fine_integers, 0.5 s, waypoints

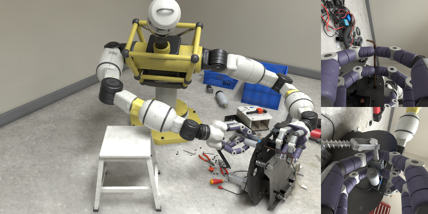R 600 532 347, -37 88 -29, -34 17 93, 12, tips 29 -15 234, 29 23 235, -29 28 234, -29 -31 234. L 747 696 387, 83 -54 -12, 2 -20 98, 0, tips 30 12 210, 29 -12 210, -29 -10 210, -29 12 210. Camera 1892 290 1221, -86 -15 -49, -18 98 2
60008,53242,34683,7748,-23346,-18138,1196,2943,-1472,23360,2948,2284,23460,-2948,2793,23391,-2948,-3134,23390,74692,69592,38707,16162,7192,8479,0,2976,1153,21016,2948,-1158,21019,-2948,-992,21009,-2948,1244,21024

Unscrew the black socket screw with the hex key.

60072,53184,34685,7803,-23451,-17892,32,2967,743,22346,2948,-2317,20761,-2948,-512,22092,-3048,669,21786,74059,69561,38639,19147,8967,7600,0,2976,648,20715,2948,-154,20507,-2948,-83,20485,-2948,222,20501
